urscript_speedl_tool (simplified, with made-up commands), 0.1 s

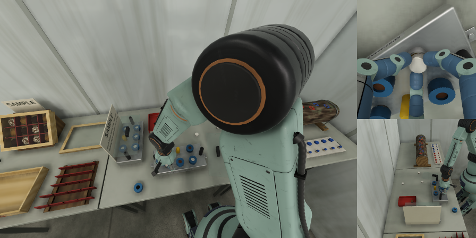R -58 631 246, 0 100 0, -59 0 81, 19, tips 0 -16 146, 15 9 146, -16 9 146. Base. Camera 1519, 0 75 66, 100 0 0

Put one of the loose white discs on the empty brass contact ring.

speedl(in_tool([0.000, 0.000, -0.026, 0.00, 0.00, 0.00]), a=5)
rq_move(248)
set_thumb([0.000, 0.000, 0.000])
set_index([0.012, 0.006, 0.002])
set_middle([0.000, 0.000, 0.000])
set_base([0.000, 0.000, 0.00])
